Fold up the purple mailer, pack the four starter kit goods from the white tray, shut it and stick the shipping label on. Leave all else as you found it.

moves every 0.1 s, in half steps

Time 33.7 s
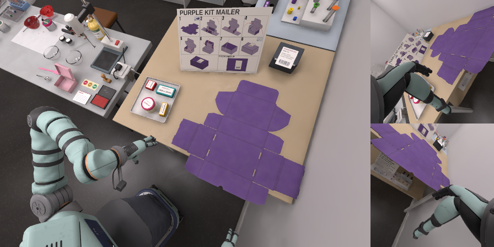C570 R507679195500600500568500574081t513490603i518589604m503590605e471600115 L440646275500600500432500426081t513510603i518411604m503410605e362613298

R498496498 L498498500
R496492497 L496492499
R496482497e504488503 L494482497e493480493
R496470497500500498500e508474501 L495470495500500498500e488460486
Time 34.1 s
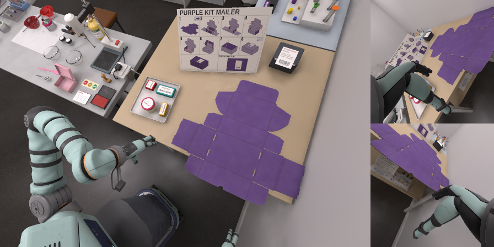C570 R507677195500600500568500574081t513490603i518589604m503590605e470599115 L440644275500600500432500426081t513510603i518411604m503410605e361611298

R494458497e513464498 L495458495502500498500e489452484
R495452495e515462497 L494454497e489450484
R498446498502500500500e511462494 L496448499e489446484
R498448500e511464494 L498448500e491448484
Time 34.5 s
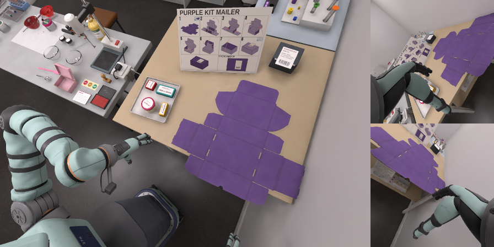C570 R506666195500600501568499574081t513490603i518589604m503590605e471590114 L439633274500600501432501426081t513510603i518411604m503410605e358599293

R498454500e513466496 L498454500e492454486
R498458498e515468497 L498460500500500498500e494458489
R498458498e515468497 L498460500e494458489
R498456498e513466498 L498456500e494456487
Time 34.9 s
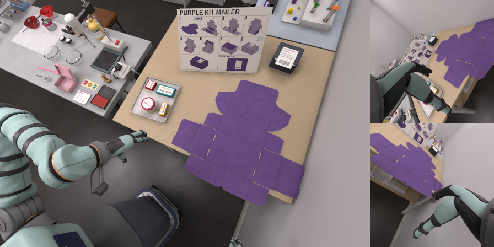C570 R506656195500600501568499574081t513490603i518589604m503590605e473581112 L439623274501600501432501426081t513510603i518411604m503410605e356588290

R498456500e508464499 L498456500e494456487
R498458500e506464503 L498462500e496460489
R498462500e503462505 L498464502e496462491
R498460500e501458506 L498460502e496462491
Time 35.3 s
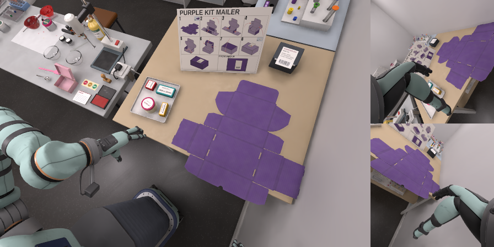C570 R506648195500600501568499574081t513490603i518589604m503590605e474573112 L439615274501600501432501426081t513510603i518411604m503410605e354578287

R498456500e499454508 L498458500e498460489
R496458497e496450511 L496458499500500500500e498458489
R496460497e496448513 L496460499e498460489
R498458500e495448515 L498460500e498460489
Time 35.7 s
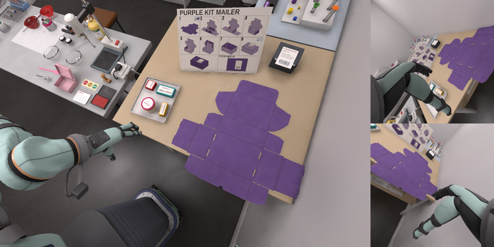C570 R506639195500600501568499574081t513490603i518589604m503590605e473562114 L439606274500600501432501426081t513510603i518411604m503410605e353568285

R498456500e493448515 L500458502e498460489
R498458500e493448515 L500458502e497460491
R498458500e493450517 L498460502498500500500e497460491
R498462502500500500500e495452517 L498464502e499462492
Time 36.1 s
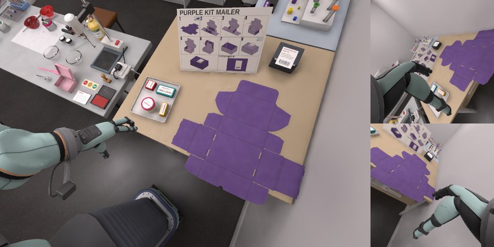C570 R507630195500600501568499574081t513490603i518589604m503590605e471550116 L440597274500600500432500426081t513510603i518411604m503410605e353558282

R498470500e498456520 L498472500500500500500e501466494
R498480500e499466518 L498482502e503476496
R498492500500500500500 L498492502500500500500
hold
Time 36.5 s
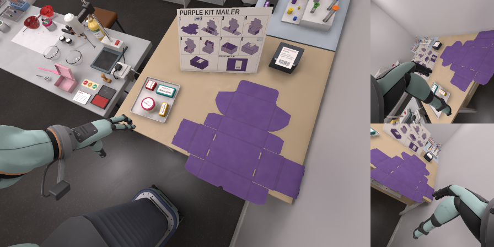C570 R507627195500600500568500574081t513490603i518589604m503590605e470543119 L440595274500600500432500426081t513510603i518411604m503410605e353553282

R498496502500500500500
R498494500
hold
hold
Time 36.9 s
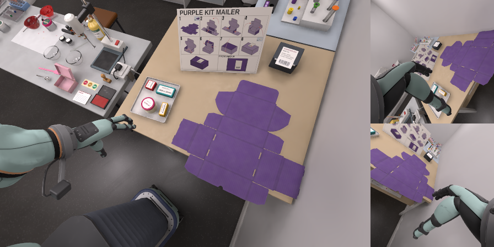C570 R507627195500600500568500574081t513490603i518589604m503590605e470543119 L440595275500600500432500426081t513510603i518411604m503410605e353553282

B506499504
B517498512
B529497521
L510504512 B540496529
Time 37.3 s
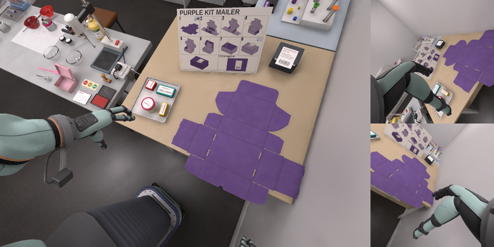C570 R511627206500600501564499577081t513490603i518589604m503590605e478543128 L440594282501600501436501423081t513510603i518411604m503410605e354553286

B549496534
B554496538
R497496504 B556495540
B556495540
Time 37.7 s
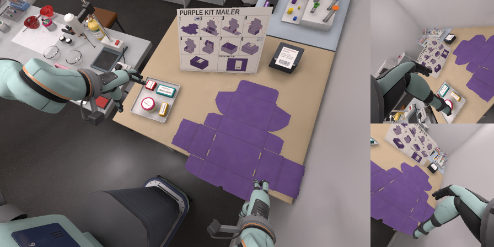C570 R524628238500600500556500583081t513490603i518589604m503590605e498543157 L446595306500600500444500417081t513510603i518411604m503410605e358554299

B552496538
B545496533
B536497526
B526498518
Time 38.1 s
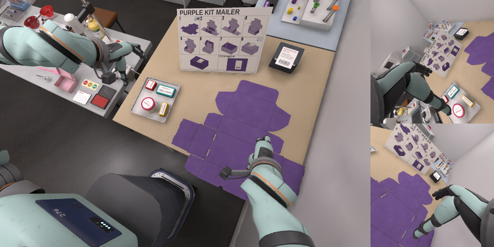C570 R531628269500600500547500589081t513490603i518589604m503590605e514543183 L446595329500600500453500411081t513510603i518411604m503410605e359553311

B513499509
hold
hold
hold
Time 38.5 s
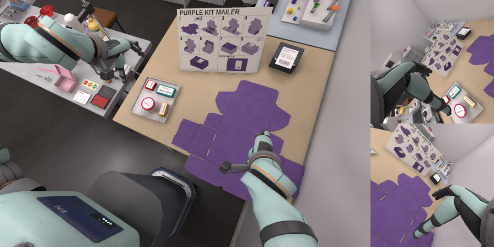C570 R530627270500600501546499589081t513490603i518589604m503590605e516543187 L445594329500600500454500411081t513510603i518411604m503410605e359553313

hold
hold
hold
hold
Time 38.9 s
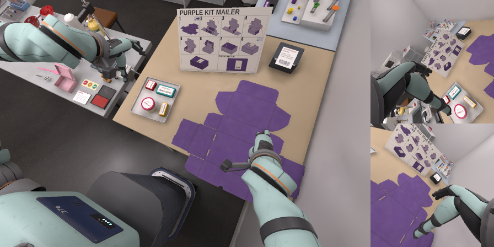C570 R531628272500600500546500589081t513490603i518589604m503590605e516543188 L446595330500600500454500411081t513510603i518411604m503410605e359553313

hold
hold
hold
L500500500
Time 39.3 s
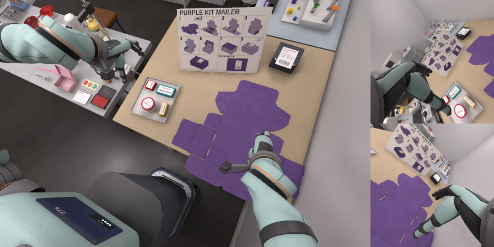C570 R531627271500600500546500589081t513490603i518589604m503590605e516543188 L445594329500600500454500411081t513510603i518411604m503410605e359553313

L509514504502506502500
L524532502503514505500e527534517
L539550499507520507500e544558526
L552572493506526509500e553580530
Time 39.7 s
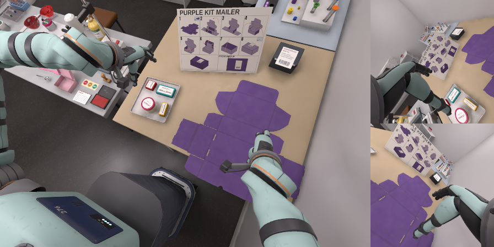C570 R531627271500600500546500589081t513490603i518589604m503590605e516543188 L452604330495600504444500417081t513510603i518411604m503410605e365560316

L561590489507530507500e561606531
L566604482505534505500e563630524
L566614473504532503500e559654511
L561622468500528498500e552674493
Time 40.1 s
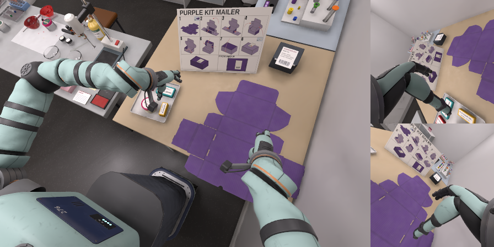C570 R531627271500600500546500589081t513490603i518589604m503590605e516543188 L468628326492599508426499433081t513510603i518411604m503410605e379588321

L551622467497522495500e541680473
L535622466493514495500e531680451
L520620467491506496500e521668431
L505612470490498498500e515648417
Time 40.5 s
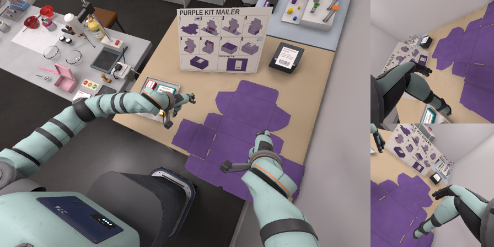C570 R531627271500600500546500589081t513490603i518589604m503590605e516543188 L475655319495600501420496440081t513510603i518411604m503410605e386626311

L492604474490494500500e507624414
L484592477491492504500e502598419
L481576480491492506500e503570429
L482554485493494505500e501546447
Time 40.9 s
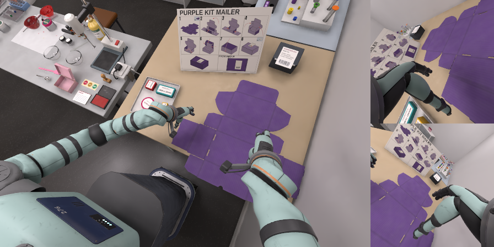C570 R531627271500600500546500589081t513490603i518589604m503590605e516543188 L472675314491599493424489436081t513510603i518411604m503410605e387648293

L488528490e499524469
L495508495500498500500
hold
L496498499500500500500
hold
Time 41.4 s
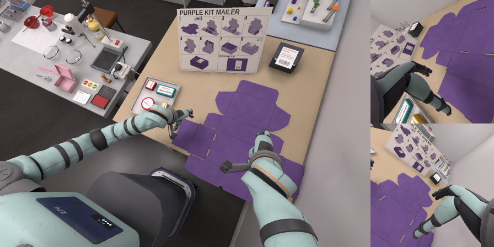C570 R531627271500600500546500589081t513490603i518589604m503590605e516543188 L471678313491599492425488435081t513510603i518411604m503410605e387651289

L498496500
hold
R498496498
R509490497502500498500
R525482496505502495500e516516479
R545474490508504491500e525530462
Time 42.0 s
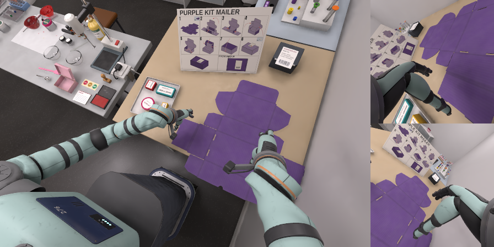C570 R534626271501600502546498589081t513490603i518589604m503590605e518545185 L471678313491599492425488435081t513510603i518411604m503410605e387651289

R564468483510506490500e529540450
R580468476510508488500e535556441
R591474468510510488500e540574436
R599488459508512487500e540590438
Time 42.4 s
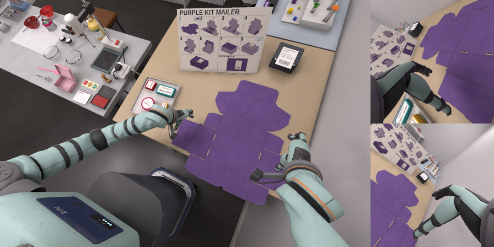C570 R552620266510599510551487585081t513490603i518589604m503590605e525558172 L471677313491599492425488435081t513510603i518411604m503410605e387652290

R600506451506514489500e537606444
R595528448503514492500e533624453
R582554450498514498500e526636468
R565578457493512503500e520644489
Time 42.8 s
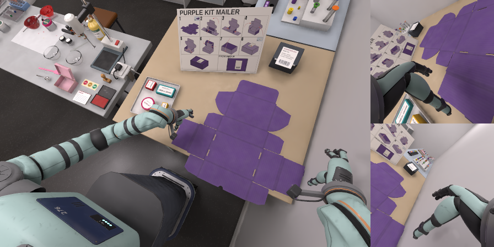C570 R574627256515598511558483579081t513490603i518589604m503590605e533585161 L471677313491599492425488435081t513510603i518411604m503410605e387652290

R543598473491506506500e509650506
R520612491488502510500e501648529
R497616508485498514500e490638543
R476612520485492514500e484620554
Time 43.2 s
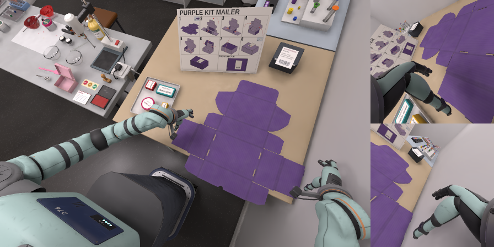C570 R579651253506600502561495579081t513490603i518589604m503590605e533617166 L471678313491599492425488435081t513510603i518411604m503410605e387652290

R462602530485488514500e477602557
R455586535487488514500e477584559
R455566533490488510500e478564553
R461548525491488506500e480546541
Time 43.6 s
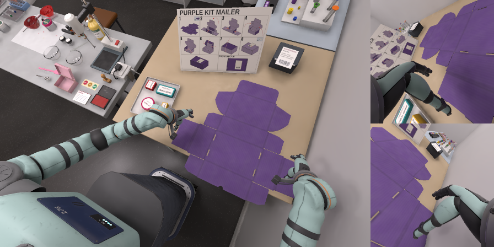C570 R570672260496600492553509585081t513490603i518589604m503590605e528636178 L471678313491599492425488435081t513510603i518411604m503410605e387652290

R472528517495492505500e487528528
R484510507e493512515
hold
hold
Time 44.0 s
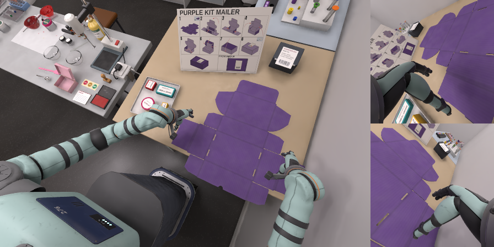C570 R567676262494599490549512586081t513490603i518589604m503590605e526639182 L471677313491599492425488435081t513510603i518411604m503410605e387651289

hold
R498496500
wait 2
R496492499
hold
